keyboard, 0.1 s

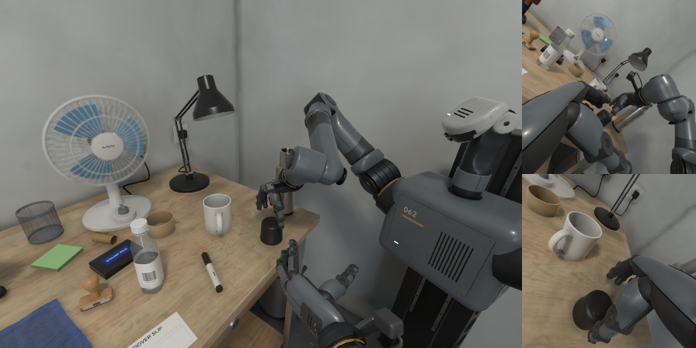R 39 407 593, 1 100 0, -48 0 88, 88, tips 17 -5 123, 28 99 125, 6 99 124, -17 98 121. L 118 340 348, 42 7 90, 91 0 -42, 96, tips 16 13 121, 29 -103 124, 6 -107 125, -18 -106 121. Camera 1377, 1 43 90, 100 -2 0

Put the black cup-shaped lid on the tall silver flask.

R> f12 x1
